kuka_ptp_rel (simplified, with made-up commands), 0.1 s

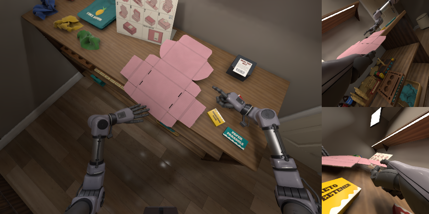R joints -1 45 97 109 -45 -53, 506 -322 875, 32 55 -77, 69 42 59, 0, tips 41 84 85, 30 143 97, 5 40 64, -11 38 59, -27 36 54. L joints -5 11 113 59 -77 -62, 420 161 795, 19 -27 -94, -34 88 -32, 30, tips 55 -104 74, 30 -140 101, 5 -156 99, -20 -146 95, -44 -120 88. Torso joints 519. Base. Head 0 69. Camera 216 0 1526, 36 0 -93, 0 -100 0

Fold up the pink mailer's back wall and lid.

R: PTP_REL {A1 0.06, A2 -0.04, A3 -0.03, A4 -0.05, A5 -0.03, A6 0.02}
L: PTP_REL {A1 0.08, A2 -0.05, A3 -0.24, A4 -0.01, A5 0.07, A6 -0.17}
L: GRIP(28.0)
L: SET_middle({middle_x 0.0, middle_y 0.9, middle_z 1.2})
